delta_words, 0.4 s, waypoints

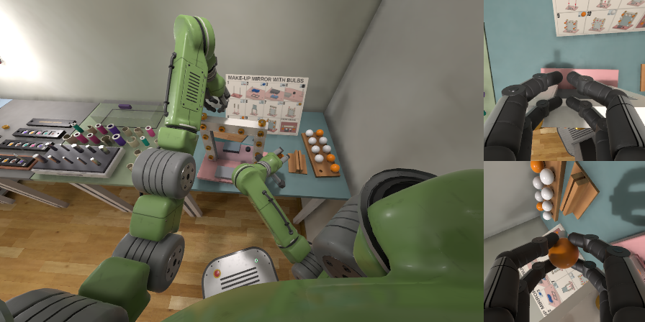R 155 538 389, 55 51 66, -54 82 -19, 10, tips 19 -14 145, 18 12 145, -18 14 145, -18 -16 146. L -92 378 521, 6 94 34, 98 0 -17, 4, tips 19 10 146, 18 -10 146, -18 -10 146, -18 10 146. Base. Camera 1467, 0 82 57, 100 0 0

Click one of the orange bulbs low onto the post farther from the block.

R left 109 down 12 near 46 tipaway 2 ccw 22 tipright 19 close 10t499512494i500481491m500480491r500522490 L right 0 open 1t500500500i500500500m500500500r500500500 B500500500
